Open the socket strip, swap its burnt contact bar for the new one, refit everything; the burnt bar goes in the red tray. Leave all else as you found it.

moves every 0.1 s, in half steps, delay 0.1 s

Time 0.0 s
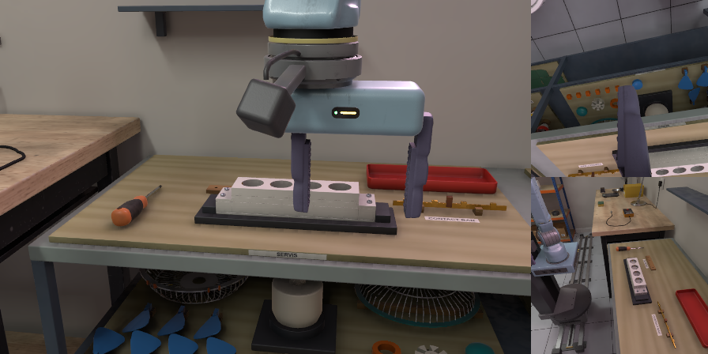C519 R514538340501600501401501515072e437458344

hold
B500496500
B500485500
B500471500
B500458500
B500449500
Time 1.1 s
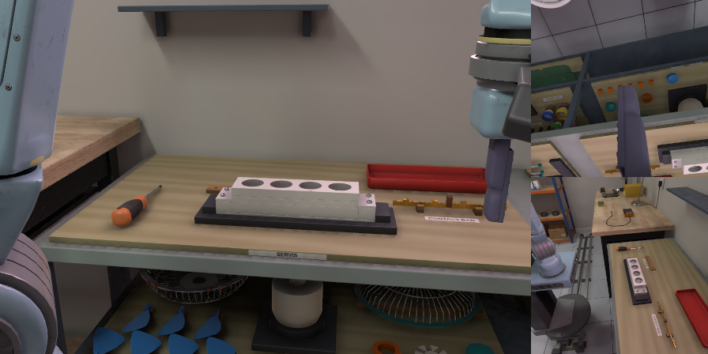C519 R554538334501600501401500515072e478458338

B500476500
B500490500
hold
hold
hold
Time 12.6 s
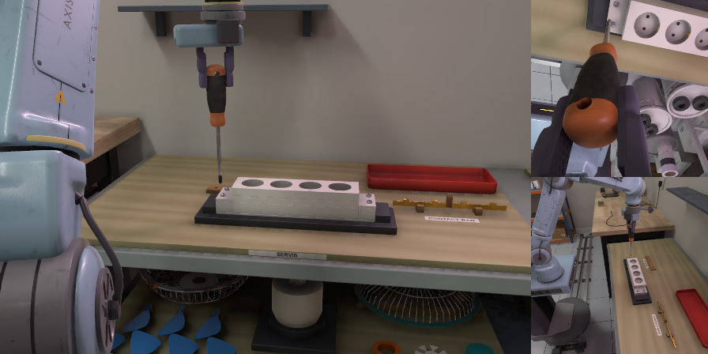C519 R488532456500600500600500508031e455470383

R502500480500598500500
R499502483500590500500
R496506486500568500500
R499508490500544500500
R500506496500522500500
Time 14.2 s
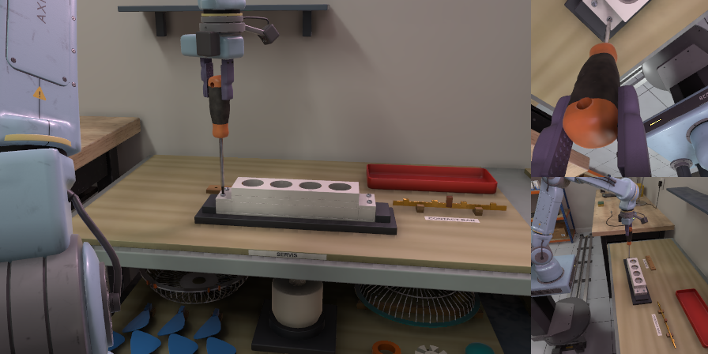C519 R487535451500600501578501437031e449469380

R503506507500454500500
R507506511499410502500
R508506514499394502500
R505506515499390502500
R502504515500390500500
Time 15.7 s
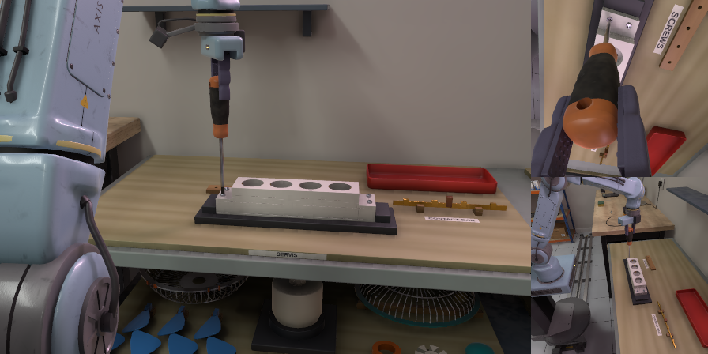C519 R483535458500600499446500584031e466469381

R488504493500388500500
R490504489500390500500
R494504487502394501500
R496504486502392501500
R498504487500392500500
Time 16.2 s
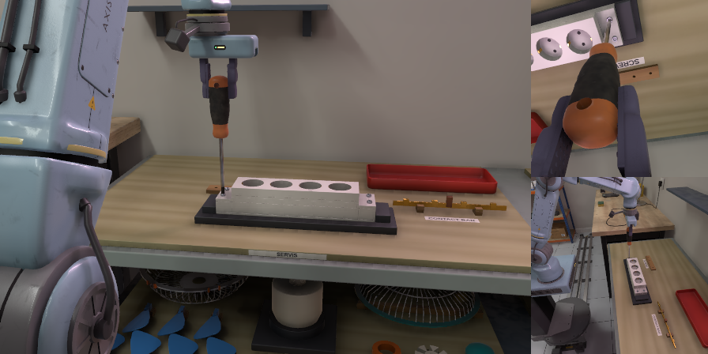C519 R481535455501600499400500497031e469467377

R501504487502394501500
R504504486502394501500
R507504488502396501500
R509504489499396502500
R512504491499396502500
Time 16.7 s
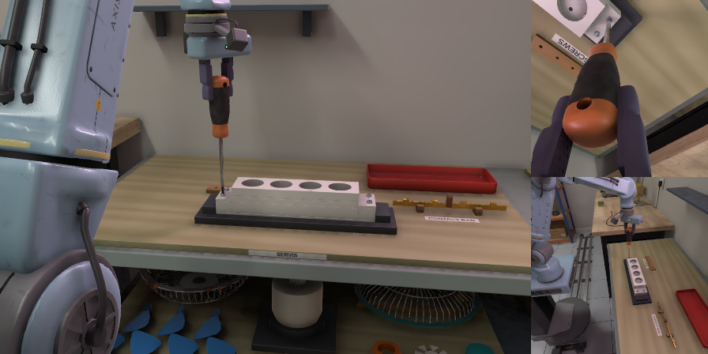C519 R482535451501600500447501415031e473466373

R511504493502398501500
R512504495502400501500
R514504499499400502500
R515504502499400502500
R514504504501402503500
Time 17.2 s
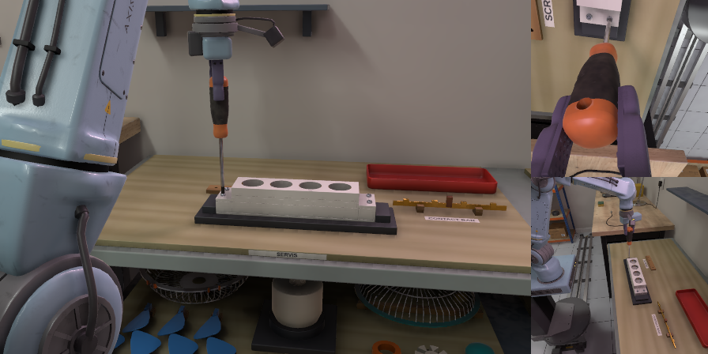C519 R485535450500600501537501407031e479466371

R513504505502400501500
R509498505500430500500
R503490502500470500500
R498488499500522500500
R493492496500570500500
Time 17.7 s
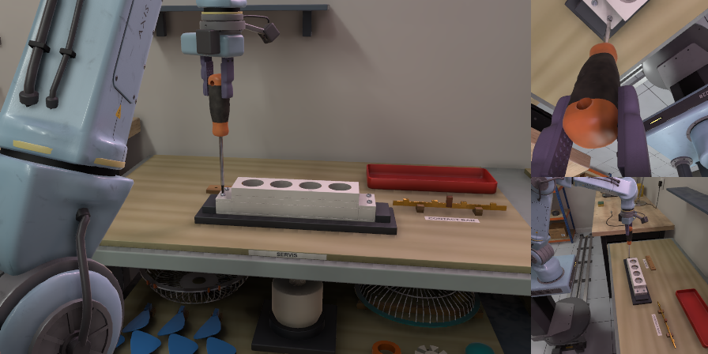C519 R487534451500600501572501430031e481466371

R487498495500592500500
R486500496500598500500
R487500499500598500500
R487500502500598500500
R486500504501598498500
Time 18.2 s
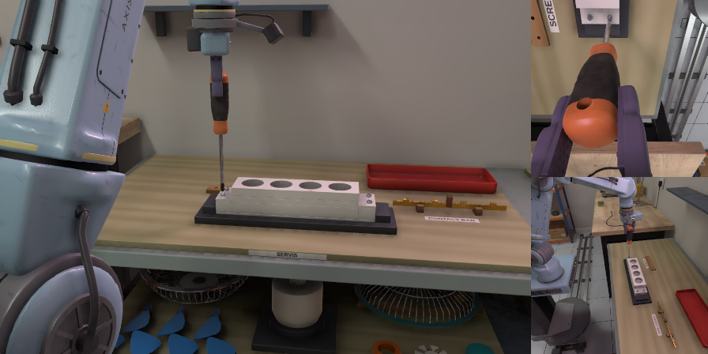C519 R484534450500600501489501401031e476465371

R487500506499598497500
R489500510500602500500
R490500513500602500500
R495500513500604500500
R496500514500602500500
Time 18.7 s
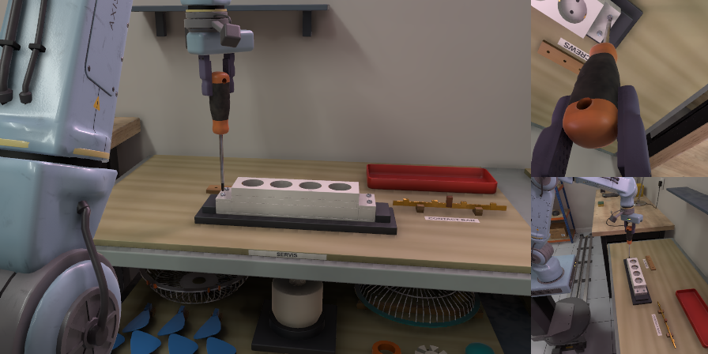C519 R481534453501600501418501443031e472466373

R499500513500604500500
R501500514498604499500
R504500514498606499500
R508500514500608500500
R510500511500608500500
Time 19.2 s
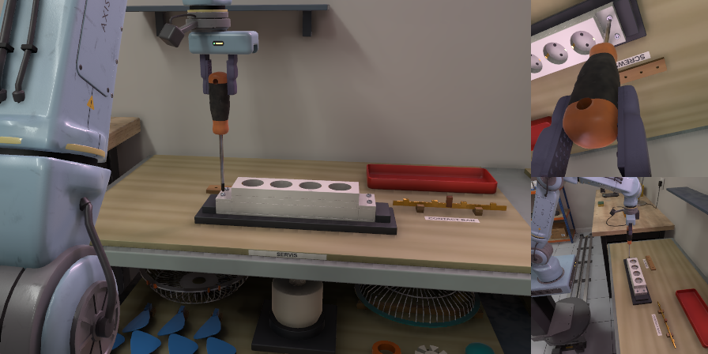C519 R482534457500600500412500548031e467468379

R513500510500610500500
R515500506500612500500
R515500502498612499500
R514500499498612499500
R514500496501612498500
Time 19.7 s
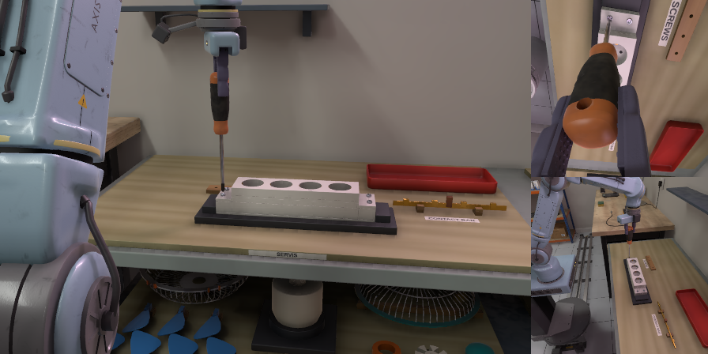C519 R486534458499600499500501600031e463469382

R514498492501610498500
R512498491500610500500
R511500490500610500500
R505500487500606500500e488496493
R505500484500608500500
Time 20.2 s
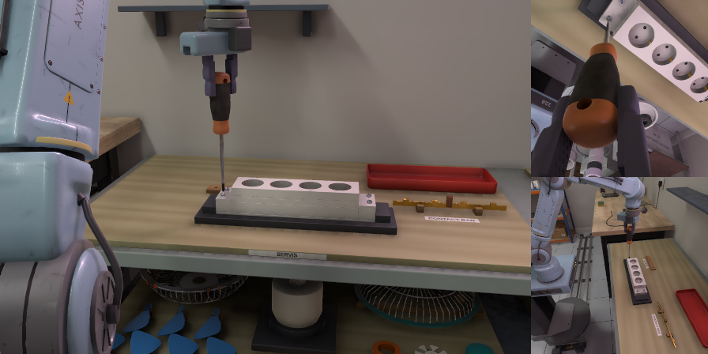C519 R488534456499600500586501552031e459469381

R503500483500608500500
R498500485500608500500
R495498485501608498500
R494498487501606498500
R492502490500588500500
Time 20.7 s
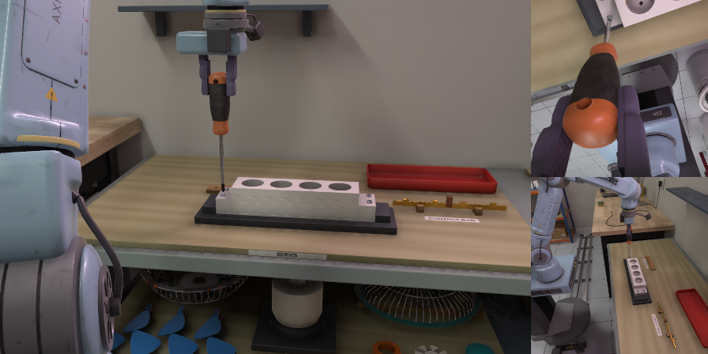C519 R488534452499600501589501454031e452468380

R496510495500546500500
R500512500
R500506500
hold
hold
R504504505500454500500
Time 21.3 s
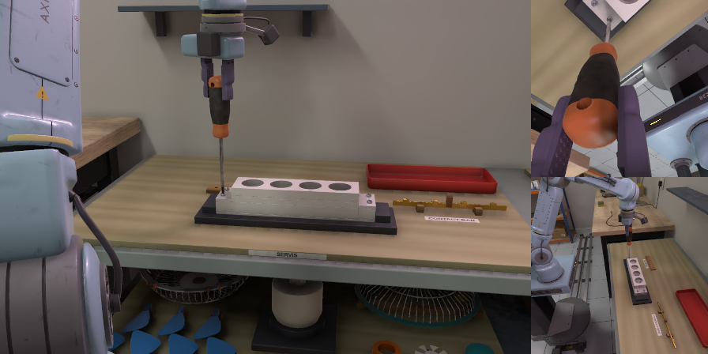C519 R487536451499600501578501437031e450469380

R507504511500408500500
R508504514500394500500
R505504515500394500500
R502504515500390500500
R500504516500392500500
